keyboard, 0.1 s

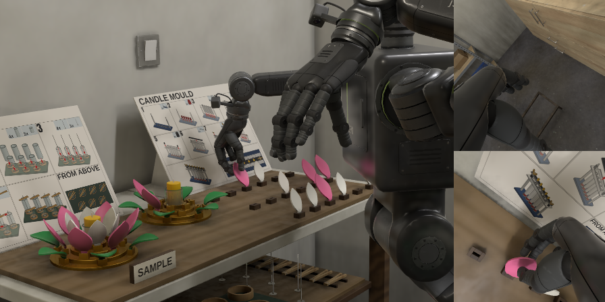R 16 434 1991, 33 90 -28, -70 44 57, 14, tips 15 32 124, 23 62 125, 6 62 125, -10 40 66, -22 40 59. L 111 187 1000, 0 100 0, 82 0 57, 96, tips 15 12 123, 21 -106 124, 4 -106 125, -13 -107 122, -28 -104 102. Base. Camera 504, 0 19 98, 100 3 0

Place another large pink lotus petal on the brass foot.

R> x6 thumb 0 2 0 index 0 -3 0 middle 0 -3 0
